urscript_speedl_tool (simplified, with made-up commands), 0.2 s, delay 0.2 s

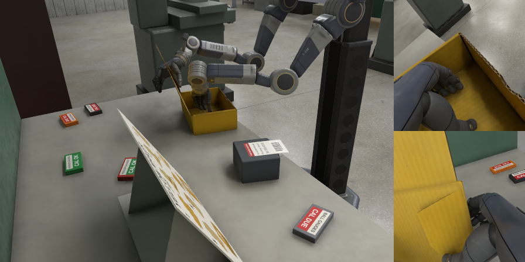R -139 447 1269, 10 57 -81, -99 0 -12, 64, tips 15 5 124, 21 84 125, 4 84 125, -13 85 122, -28 87 110. L 13 562 1267, 15 99 4, 11 3 -99, 54, tips 18 -10 124, 21 -78 126, 4 -79 125, -13 -82 121, -27 -83 109. Base. Camera 1380, -3 46 89, 100 6 0

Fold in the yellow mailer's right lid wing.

right: speedl(in_tool([0.000, 0.000, 0.000, 0.00, 0.00, 0.00]), a=5)
right: rq_move(132)
right: set_thumb([-0.001, 0.008, -0.004])
right: set_index([0.000, 0.000, 0.000])
right: set_middle([0.000, 0.000, 0.000])
right: set_ring([0.000, 0.000, 0.000])
right: set_little([0.000, 0.000, 0.000])
left: speedl(in_tool([0.000, 0.000, 0.000, 0.00, 0.00, 0.00]), a=5)
left: rq_move(151)
left: set_thumb([0.000, 0.000, 0.000])
left: set_index([0.000, 0.000, 0.000])
left: set_middle([0.000, 0.000, 0.000])
left: set_ring([0.000, 0.000, 0.000])
left: set_little([0.000, 0.000, 0.000])
set_base([0.000, 0.000, 0.00])
